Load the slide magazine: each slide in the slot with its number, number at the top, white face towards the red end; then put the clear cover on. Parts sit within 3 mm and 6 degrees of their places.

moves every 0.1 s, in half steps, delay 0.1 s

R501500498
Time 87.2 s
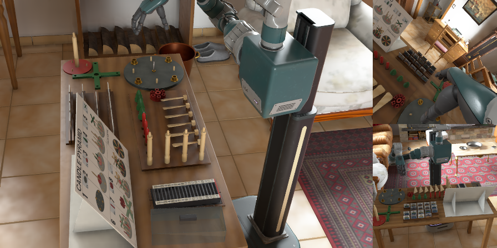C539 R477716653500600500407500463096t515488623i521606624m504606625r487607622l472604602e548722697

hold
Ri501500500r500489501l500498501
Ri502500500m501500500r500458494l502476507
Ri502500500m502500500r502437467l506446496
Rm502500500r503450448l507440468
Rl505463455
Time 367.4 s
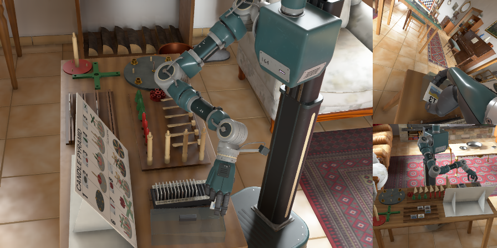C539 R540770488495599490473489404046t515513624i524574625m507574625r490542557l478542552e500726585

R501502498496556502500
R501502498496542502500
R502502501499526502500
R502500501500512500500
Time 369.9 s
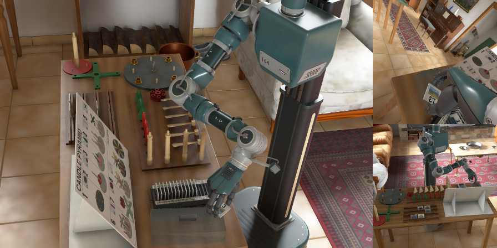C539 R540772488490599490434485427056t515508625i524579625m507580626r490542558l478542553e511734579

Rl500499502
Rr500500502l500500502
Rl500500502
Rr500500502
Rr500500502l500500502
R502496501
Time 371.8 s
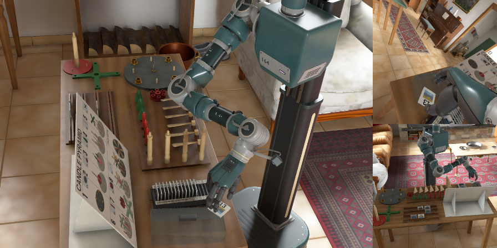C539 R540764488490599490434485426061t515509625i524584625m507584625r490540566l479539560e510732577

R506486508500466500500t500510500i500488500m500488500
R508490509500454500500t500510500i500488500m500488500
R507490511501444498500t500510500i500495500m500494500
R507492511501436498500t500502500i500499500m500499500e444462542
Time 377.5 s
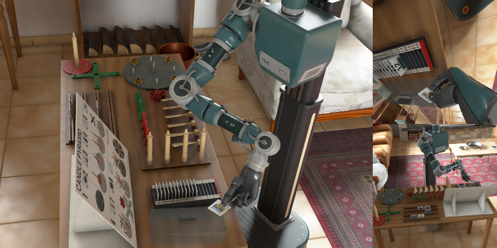C539 R544774494435519426517598510000t515538624i524553625m506551625r490540562l479539556e511730575

R503466500r500501497l500500498
R501462498
R501468498r500501498l500501498
R503478500
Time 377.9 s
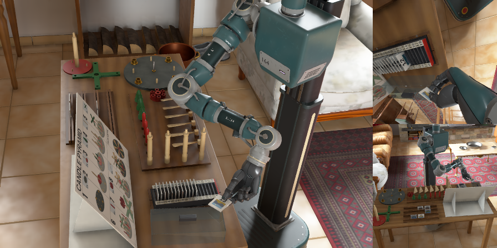C539 R544767494435519426517598510000t516538624i523553625m506551625r490540558l479539553e509728574

R503488500
R503494500t500507498r500501499l500501499
hold
R502498501
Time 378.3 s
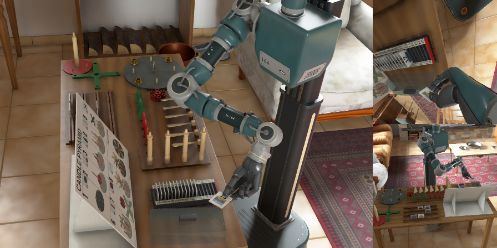C539 R544764494435519426517598511000t515538624i523553625m506551625r490541557l478541552e509727573

Rr499501499l500501499
hold
R500498500
R497486500503500497500
R493470499508500494500
R486456501520500483500
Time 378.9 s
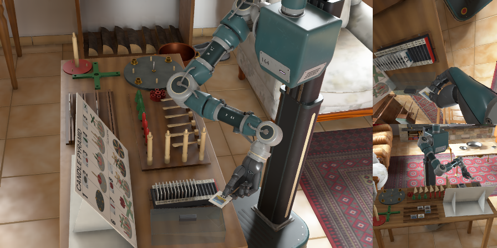C539 R543763494435520426518598511000t515538624i523553625m506551625r490542556l478542551e508726573

R480448502534500471500
R478448505542508462500
R478456505544518459500e491464480
R483466504540532458500e489448470
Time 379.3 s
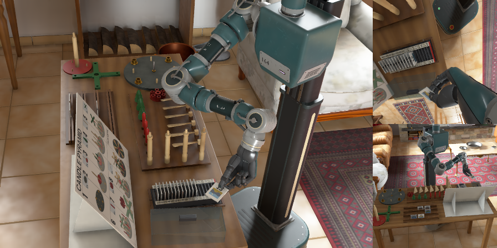C539 R539755495441546434535589530000t515538624i523553625m506551625r490542556l478542551e505721572

R486474501533544460500e486436467
R487480500525554464500e484436476
R487482503521558465500e485450487
R487486503514560467500e482464500
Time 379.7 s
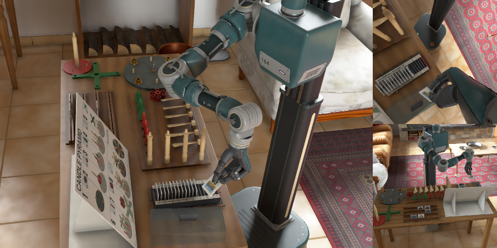C539 R536750497444576466567565535000t515538624i523553625m506551625r490542556l478542551e502709566

R487490503508562468500e484490513
R486492504505564468500e487510523
R488494505501564470500
R488496505499564473500
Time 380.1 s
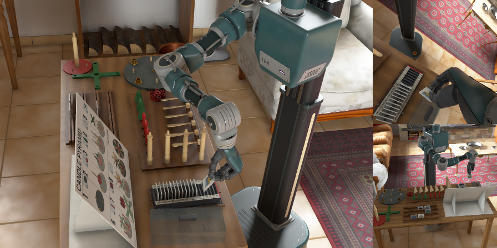C539 R533748499456590496590544504000t515538624i523553625m506551625r490542556l478542551e499706568

R488496508495564475500
R488498508492564478500
R490498510489566478500
R491498508487566481500
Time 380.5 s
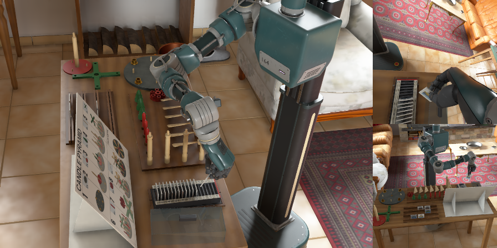C539 R531748500475596510588526461000t515538624i523553625m506551625r490542556l478542551e495713577

R490500510487566484500t499507498i500498500r500501500
R492500509487566487500
R492502509486568489500
R494500511485568493500
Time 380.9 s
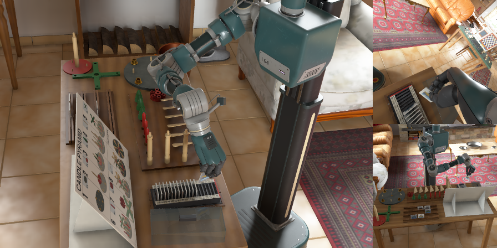C539 R529747502493599509562511422000t515538624i524553626m506551625r490543556l478542551e493720590

R494502511485568496500
R497502510488568498500
R497504510490570500500
R497504510492570501500
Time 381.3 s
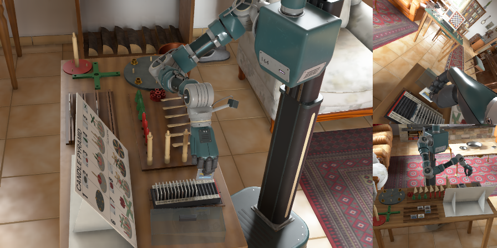C539 R528748504500600501517501402000t515538624i524553626m506551625r490543556l478542551e494727600

R497504510493570502500
R497506510496570502500
R498506509497570503500
R500508510500570503500
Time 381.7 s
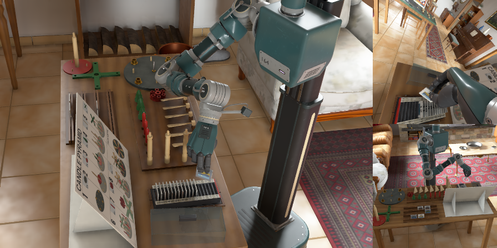C539 R526748506499600495467495406000t515538624i524553626m506551625r490543556l478542551e500734600

R500508510500570503500
R498510512502570501500
R498512512502566501500e537514458
R501512508503550503500e520502467
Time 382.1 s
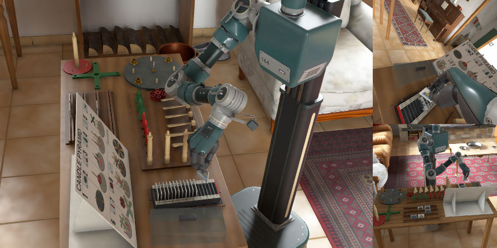C539 R525750509497600495426495433000t515538624i524553626m506551625r490543556l478542551e509740593

R506506499500530503500e477464468
R504502498500522500500e417400462
R495504506502524501500e404374462
R491506511503524500500e434392466
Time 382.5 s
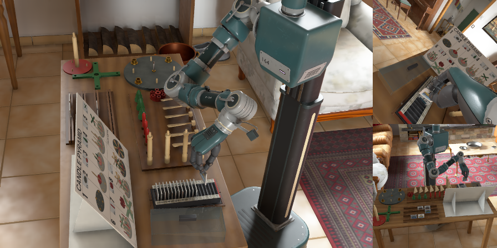C539 R525752509496600496410494456000t515538624i524553626m506551625r490543556l478542551e504732586

R498506509501522498500e465420471
R501510508501526498500e479438472
R500520513500532500500t500508497m500497499e487444471
R501526514500526500500e492458478
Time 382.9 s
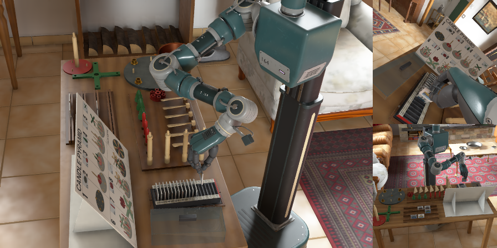C539 R524754511495600498404495472000t515538624i524553626m506551625r490543556l478542551e494714580

R503524513500514500500e493474489
R504516508e495486496
R503508505e495484496
Re497484495
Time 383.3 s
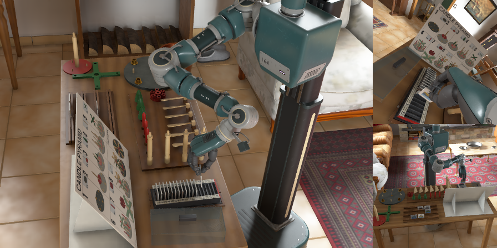C539 R524759514495600499401495484000t515538624i524553626m507552625r490543556l478542551e493707577

R503500500e497484495
Re498486496
hold
hold
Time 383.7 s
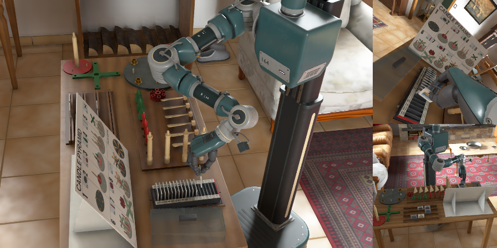C539 R524759514495600499401495484000t515538624i524553626m507552625r490543556l478542551e492704576

hold
R503502500499492504500
R503504500498484509500
R502504501497480510500
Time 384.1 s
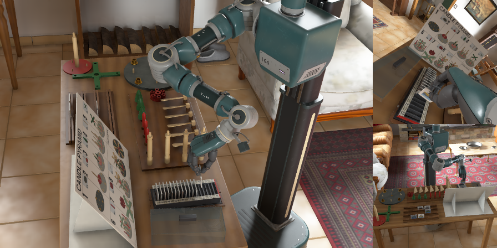C539 R524760514494600499402494482000t515538624i524553626m507552625r490543556l478542551e492704576

R500506500497482510500
R501514498496490507500
R503524500499496504500t501507498i499497499m499496498
R503530500
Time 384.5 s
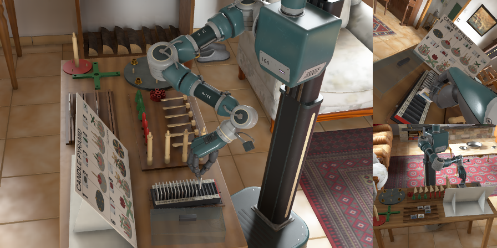C539 R524761514488599495405487471000t515538624i524553626m507552625r490543556l478542551e491703577

R503530500
R502530501e503510500
R502528501e503508500
R503520500e503506500
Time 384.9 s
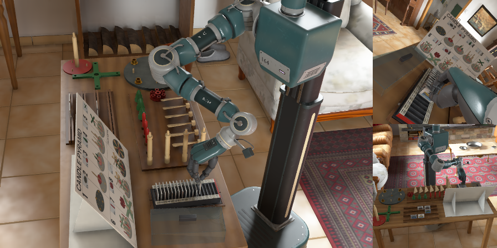C539 R524768514487599495405487471000t515538624i523553626m506551625r490543556l478542551e492706577

R503516500
hold
hold
R503500500
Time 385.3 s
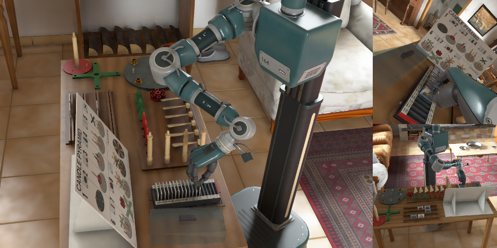C539 R524771514487599495405487471000t515538624i523553626m506551625r490543556l478542551e493707577

hold
Rt500505498i500498499m500497499
Rt500502500i500499500m500499500
R503500500t500499500i500501500m500501500
Rt500499500i500502500
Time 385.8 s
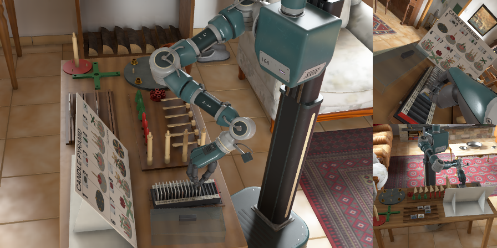C539 R524771514487599495405487471001t515537624i524553626m506552626r490543556l478542551e493707577

Rt500498500i500502500m500502500
Rt500498500i500503500m500503500
R503494500t500495500i500507500m500508500r500499501l500499501
R503480500t500493500i500509500m500511500r500499502l501497503
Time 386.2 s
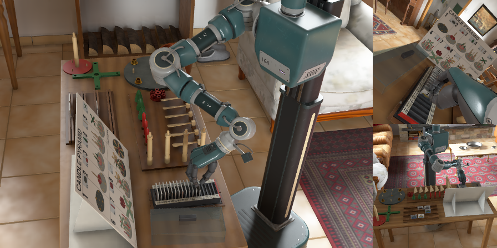C539 R524772514488599495405487471006t515535624i524556626m506555625r490543556l478542551e493707577

R500464500t500495500r500498506l500499504
R493442502t500498500r500499504l501499503
R483422504l501500505e477452509
R464406512501502498500r500498503e467440524
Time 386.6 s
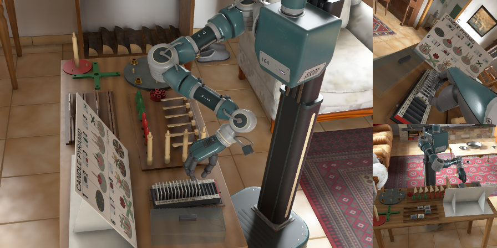C539 R523762514487599495405487471020t515529624i524564626m506564625r490541561l478540555e492704577

R446398518r500498503l500500504e458404535
R426404530501504498500r500499503l500500502e454380553
R417414541e456392575
R411432554500504497500r500501501e458432601
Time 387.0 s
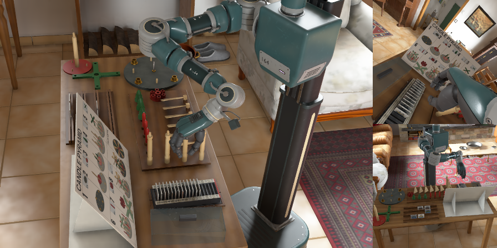C539 R510743519488599496405487472020t515529624i524564626m506565625r490539564l478539559e483685584

R410444565500504497500r500501501e466456620
R409458575501504498500r500501501e476466623
R413468581501504498500
R416478586501504498500r500500501
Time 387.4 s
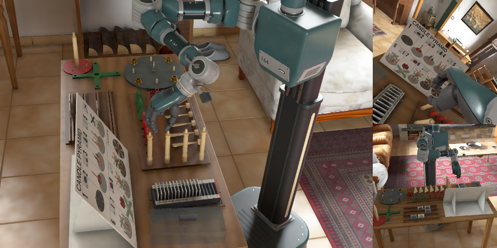C539 R490732533490599496404489475020t515529624i524564626m506565625r490540565l478539559e476674608

R418488593501504498500
R420496597501504498500
R420502597501504498500
R421508596501504498500
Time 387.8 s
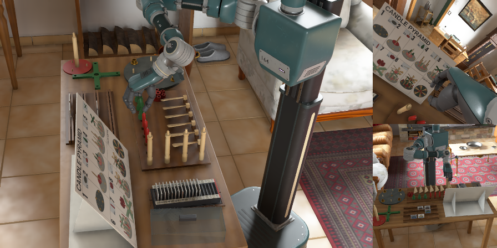C539 R473730553491600497403491477020t515529624i524564626m506565625r490540566l478539559e477673636

R421514596501504498500
R418522593500504500500
R416530589500504500500
R414538582501504498500
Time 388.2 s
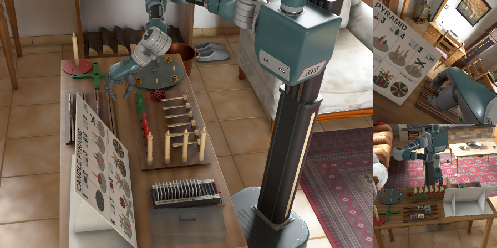C539 R455734572492600498402492480020t515529624i524564626m506565625r490540566l478539559e486676659

R410546574501504498500
R409554563500504500500
R411564554500504500500
R416578542e490514487
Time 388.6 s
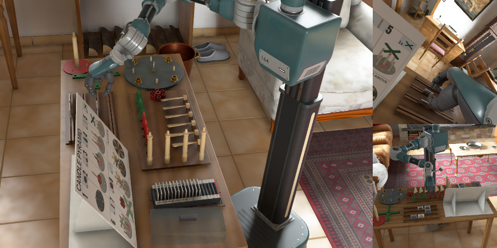C539 R436744586494600498402494482020t515529624i524564626m506565625r490540566l478539559e492678669

R426588530502502501500e480512471
R448582516e480518468
R471572507
R489554501
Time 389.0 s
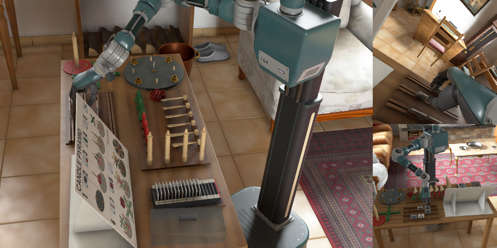C539 R422762592494600499402494484020t515529624i524564626m506565625r490540566l478539559e489681664

R497534500
R501516498
hold
hold
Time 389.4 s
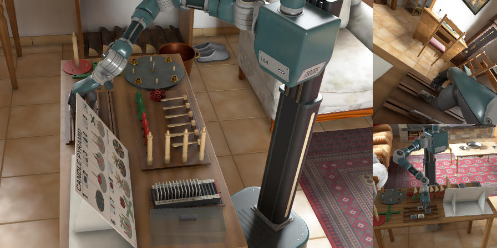C539 R420769593494600499402494484020t515529624i524564626m506565625r490540566l478539559e487684662

R504498498
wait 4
R502510501500502500500t500502500i500496500m500497500
R503520503t500504500i500494500m500495500
R504524501t500504500i500494500m500495500
